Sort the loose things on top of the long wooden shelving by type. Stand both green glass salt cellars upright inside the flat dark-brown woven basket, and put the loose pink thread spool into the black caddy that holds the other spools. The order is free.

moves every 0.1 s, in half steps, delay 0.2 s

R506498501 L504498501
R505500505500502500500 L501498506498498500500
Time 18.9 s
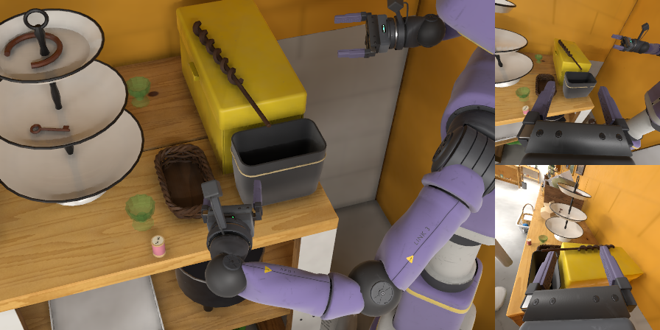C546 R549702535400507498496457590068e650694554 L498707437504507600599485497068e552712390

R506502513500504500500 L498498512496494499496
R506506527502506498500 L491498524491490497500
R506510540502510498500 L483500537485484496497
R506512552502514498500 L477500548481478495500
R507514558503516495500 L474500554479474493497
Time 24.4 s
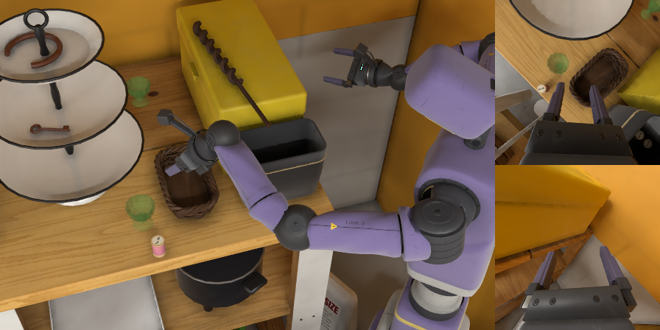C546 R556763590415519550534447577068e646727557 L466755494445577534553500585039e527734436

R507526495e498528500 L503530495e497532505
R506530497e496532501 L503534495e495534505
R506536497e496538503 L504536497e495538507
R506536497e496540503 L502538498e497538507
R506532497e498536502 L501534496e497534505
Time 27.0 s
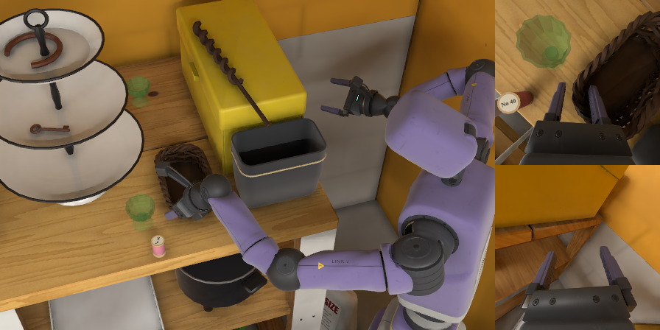C546 R557786590415519550534447577068e643746558 L462791494446577535555500583036e525765435

hold
L501498496502500500464
hold
hold
hold
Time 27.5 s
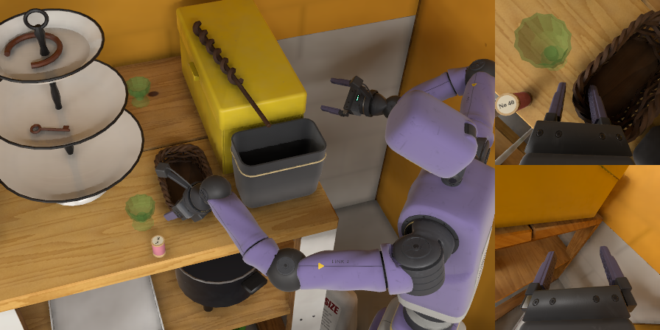C546 R557786590415519550534447577068e643746558 L462792494446577536555500583028e525765435

hold
hold
L505506491
L510506484
L515504476496502501500
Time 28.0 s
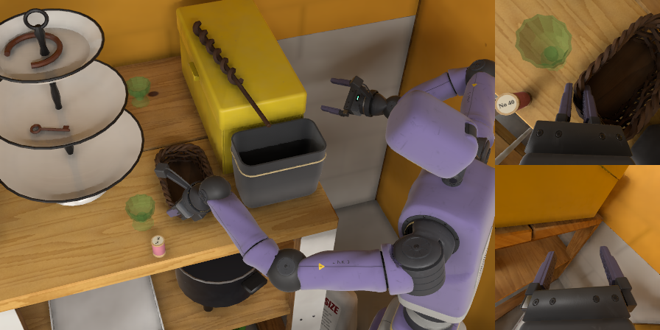C546 R557786590415519550534447577068e643746558 L462791494447576537555497584015e525765435

L518504469
L523504462496502501500
L524504460498502500500
L524506460498502498500
L525504462
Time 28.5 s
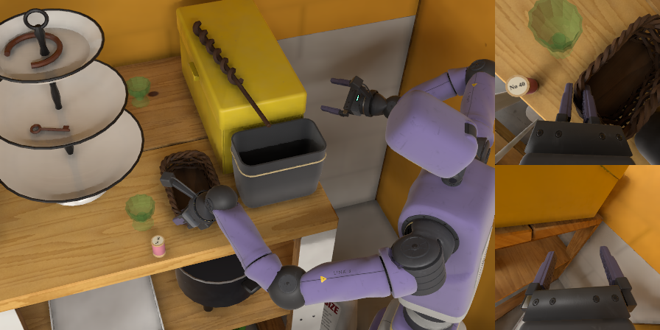C546 R557786590415519550534447577068e643746558 L467791487448576539555495583014e525767426

L523504462498502500500
L519504467
L515504476498502500500
L510504482498502500518
hold
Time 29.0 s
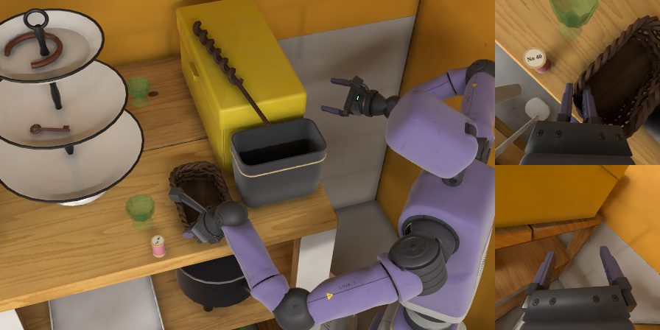C546 R557786590415519550534447577068e643746558 L472791478450576541555492583014e527768415

hold
L501502496
L504498497
hold
hold
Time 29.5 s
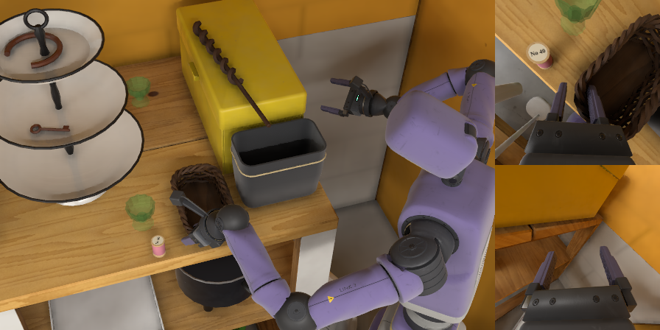C546 R556786590415519550534447577068e643746558 L473792477450577540556493583032e528769412

hold
hold
hold
L503498495
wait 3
L504486497
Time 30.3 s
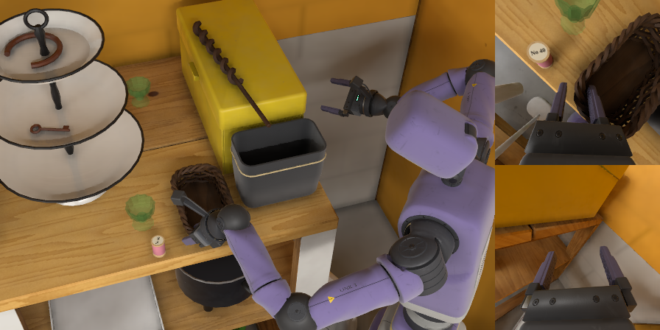C546 R557786590415519550534447577068e643746558 L473792476450577540556493583032e528768412

L503470495
L501452496500500502500
L495440497503496504500
L482444501505490505500
L467456507507486507500
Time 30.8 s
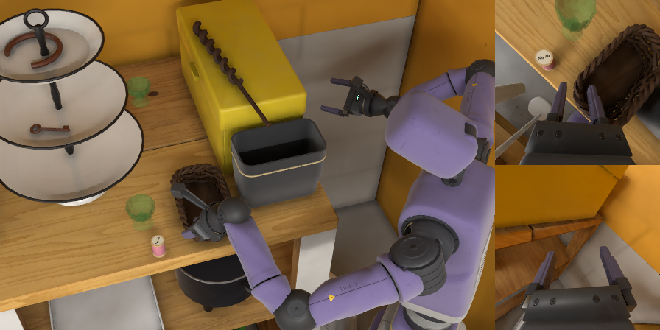C546 R557786590415519550534446577068e643746558 L473784476449576540556494583032e528766412

L451474511510480511500
L441488513514474512497
L435496514514472514500
L435500514513472516500
L439500513512474514500
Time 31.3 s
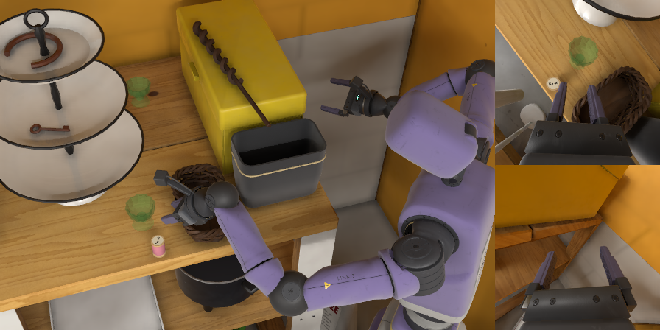C546 R557786590415519550534447577068e643746558 L461776479436568536540489591029e525763420

L447500510512478512500
L462500506510484511500
L478500501505488507500
L490498499
hold
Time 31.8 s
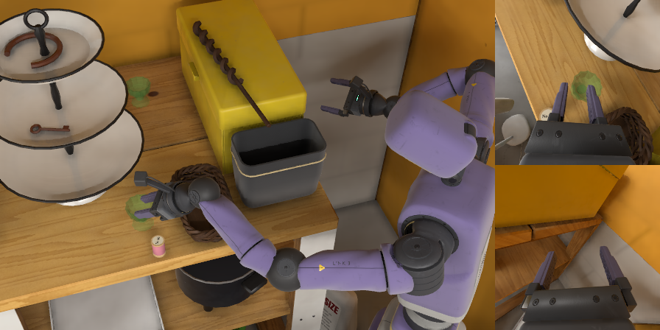C546 R556786590415519550534447577068e643746558 L446776483424558529523483596029e524762433

L503500495500500502500
hold
hold
hold
hold
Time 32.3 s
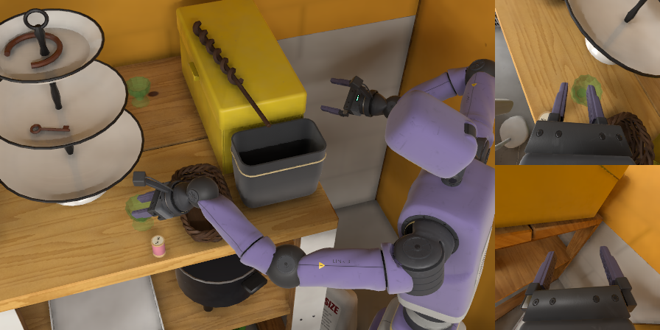C546 R557786590415519550534447577068e643746558 L445776483422557527522483596029e524762434

hold
L505498495
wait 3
L502506498
L498514498502500500497
L492524499
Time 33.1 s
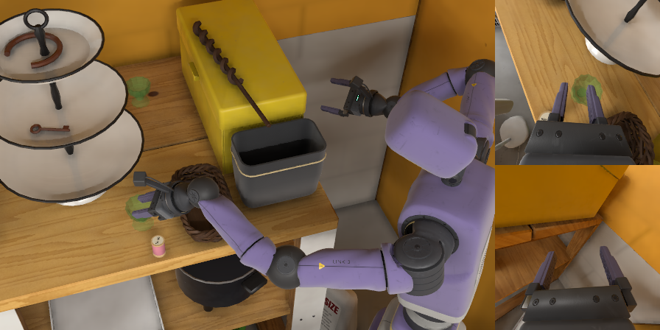C546 R557786590415519550534447577068e643746558 L445776483422557527522483596029e524762434

L490530499
L492530499
L494528499
L496520499
L500510498
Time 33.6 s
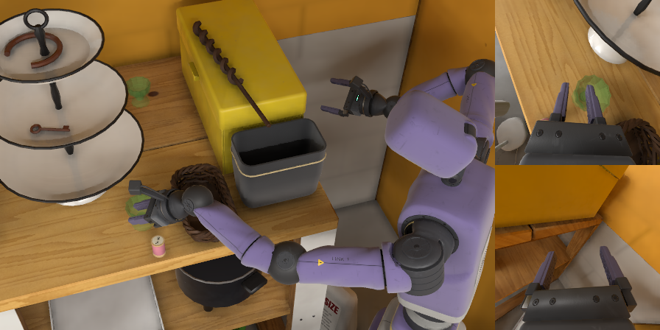C546 R557786590415519550534447577068e643746558 L442784484422557528522483596026e525763438

L504502497500500500497
L505500495500500500497
hold
hold
hold
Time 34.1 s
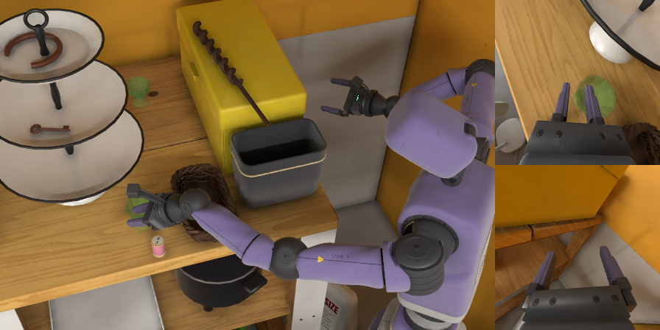C546 R557786590415519550534447577068e643746558 L441786484422557528522483596023e525763440

hold
hold
hold
hold
hold
L507498495500500500477
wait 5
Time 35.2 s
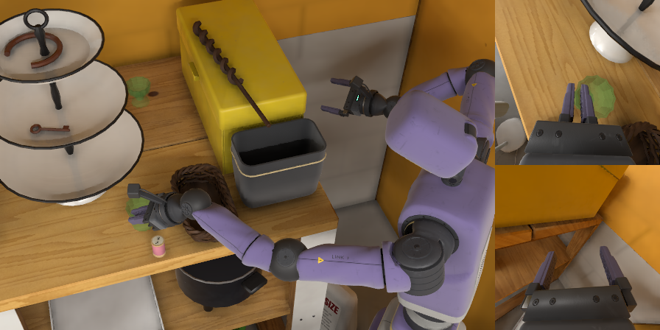C546 R557786590415519550534447577068e643746558 L441786484422557528522483596009e525764440

hold
hold
L505490495
L509476495
L513456494
L517440491
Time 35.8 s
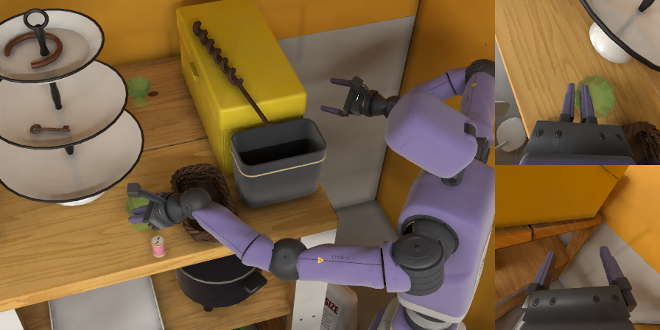C546 R556786590415519550534447577068e643746558 L441785484423557528522483596008e525763439

L525432494
L533434501500504500500
L545448520500510500500
L560468536502514500500
L572488548502518500500
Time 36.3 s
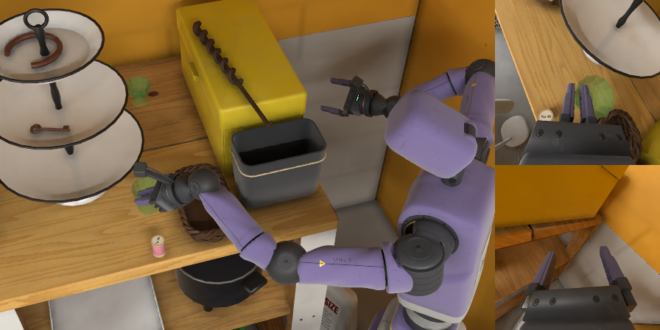C546 R557786590415519550534447577068e643746558 L447769484423557529524483596008e524759434

L577502555500522500500
L575508556500522500500
L568508549502520500500
L550506537502514500500
L532504524500510498500
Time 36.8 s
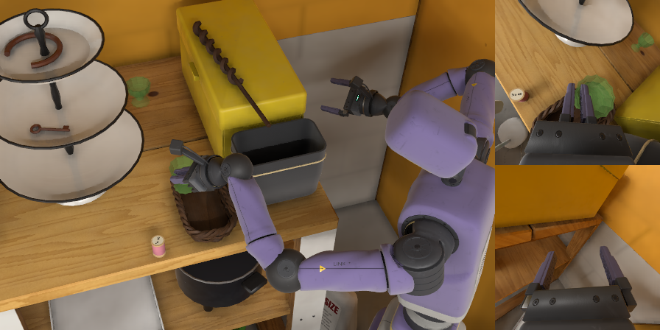C546 R557786590415519550534447577068e643746558 L466767498429556542540483590008e524762432

L516502510
hold
hold
hold
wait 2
L500498498
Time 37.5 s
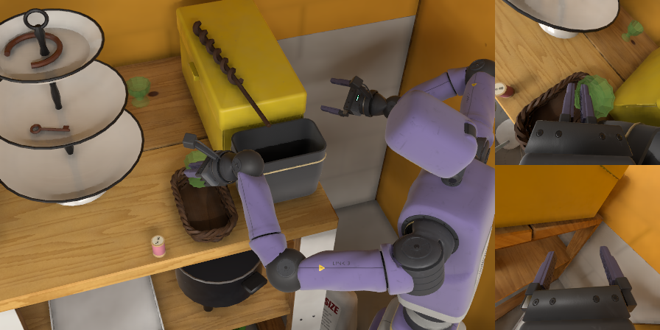C546 R557786590415519550534447577068e643746558 L472768503432557546546483587008e524763433

hold
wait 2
L501508496
L501520496
L501534496
L501544494
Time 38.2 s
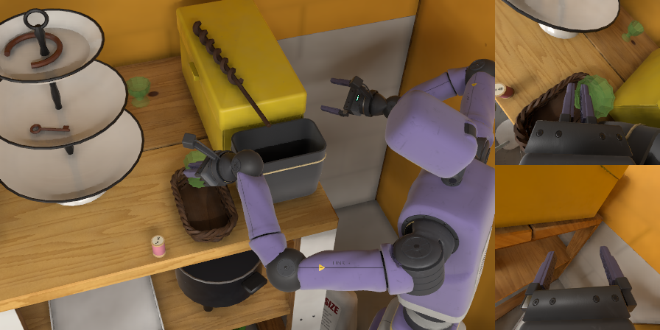C546 R557786590415519550534447577068e643746558 L472769503432557546546483587008e524764433

L501546496
L503542495
L503532495
L501522496
L502514498
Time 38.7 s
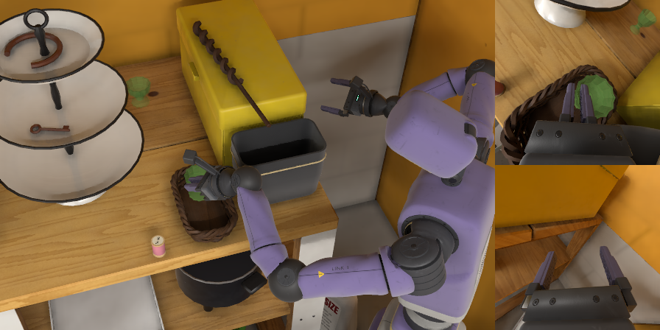C546 R557786590415519550534447577068e643746558 L471781503432557546545483587008e526770431

L502508498502500500515
hold
hold
hold
hold
